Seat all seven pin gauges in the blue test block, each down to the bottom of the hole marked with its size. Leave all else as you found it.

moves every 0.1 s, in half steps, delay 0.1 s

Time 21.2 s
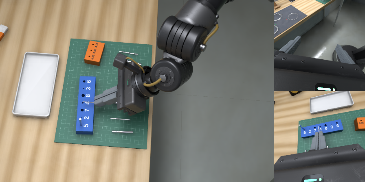C562 R486746371426567501501500600001e565676425 L600709221447556564584520551110e695690170

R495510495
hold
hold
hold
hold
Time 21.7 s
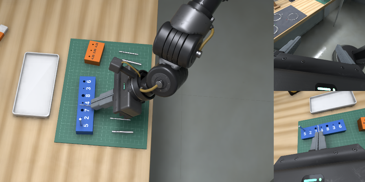C562 R486747370426567501501500600001e563673423 L600709221447556564584521551110e695690170

hold
hold
R500500500500500500510
R500500500500500500508
hold
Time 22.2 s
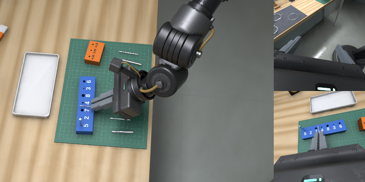C562 R485747370426567500501500600011e563673423 L600709221447556564584521551110e695690170

hold
R500502500
R500506500
R502506500
hold
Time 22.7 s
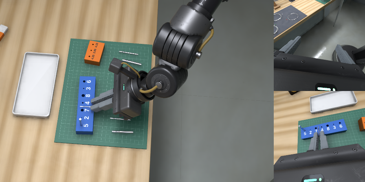C562 R486748370426567501501500600008e562672422 L600709221447556564584521551110e695690170

hold
hold
R500500500500500500497
hold
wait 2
R500500500500500500497
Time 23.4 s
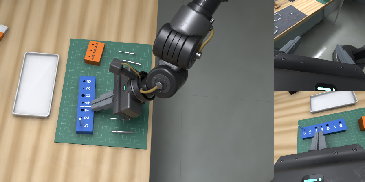C562 R486748370426567501501500600002e562672423 L600709221447556564584521551110e695690170

hold
hold
hold
R500492500498502502500
R500484500494504501500
R498472500482512499500
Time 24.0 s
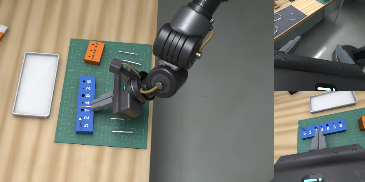C562 R486747370425567500502501600001e563674424 L600709221447556564584520551110e695690170

R496464497468524499500
R495458495450540498500
R493458493434552497500
R491462492420564495500
R489472492410572491500
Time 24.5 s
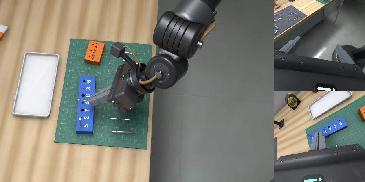C562 R484738369426567496531539587001e566680427 L600709221447556564584521551110e695690170

R490484488407574488500
R492496485407576486500
R493504483407578484500
R491506482408578482500
R493510481410576481500
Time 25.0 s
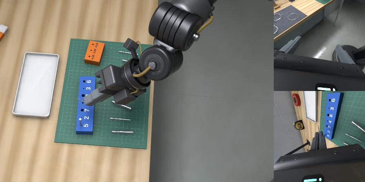C562 R482736366429569489570572501001e565677426 L600709221447556564584521551110e695690170

R495512481416572482500
R497512483426564483500
R498512486440550484500
R500508490459534489500
R499504494475522492500
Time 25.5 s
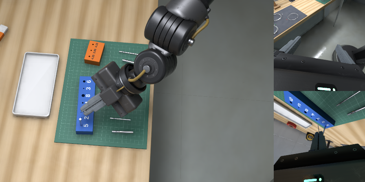C562 R481739361431570482557538428001e563672424 L600709221447556564584521551110e695690170

R500502498488512496500
hold
hold
hold
R500506502
R498510502
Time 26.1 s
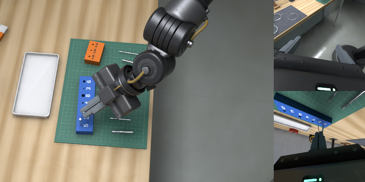C562 R481739361431571482553531421001e563670423 L600709221447556564584521551110e695690170

R500510502
R500506500
hold
R500502498
R500502498498500500500
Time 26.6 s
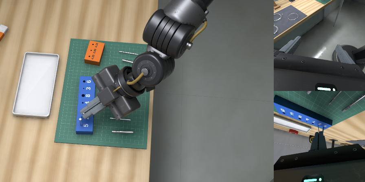C562 R481741361431571482553531421001e562670422 L600709221447556564584521551110e695690170

hold
R502502498
hold
R500502500491500492500
R497500504480500487500
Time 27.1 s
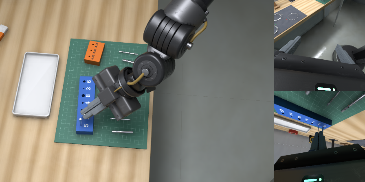C562 R481741361432571482553530421001e563671423 L600709221447556564584521551110e695690170

R497500506474500484500
R495500507474500484500
R495502507474500484500
R495502507476500484500
R497502506486500489500
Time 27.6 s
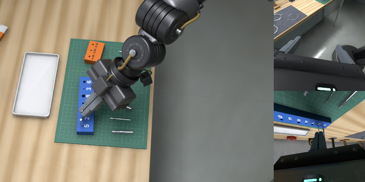C562 R480742362442574466555505417001e567682427 L600709221447556564584521551110e695690170

hold
R500500500
hold
hold
hold
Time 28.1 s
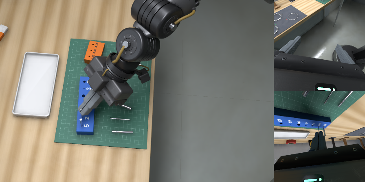C562 R480742363444574463555500417001e567682427 L600709221447556564584521551110e695690170

R500502500
R500504500
hold
hold
hold
R500504502e502496502
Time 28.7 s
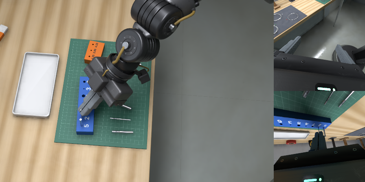C562 R480742363444574463555500417001e567682427 L600709221447556564584521551110e695690170

R500510502
R500512502
R500508500
R500506500
R500504500500500500510
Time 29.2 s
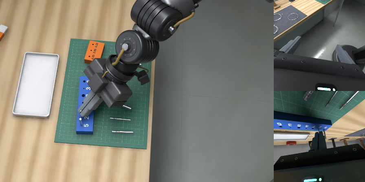C562 R479744363444574463555500417001e566681426 L600709221447556564584521551110e695690170

R500502500500500500509
hold
R500500500
hold
hold
R504496501
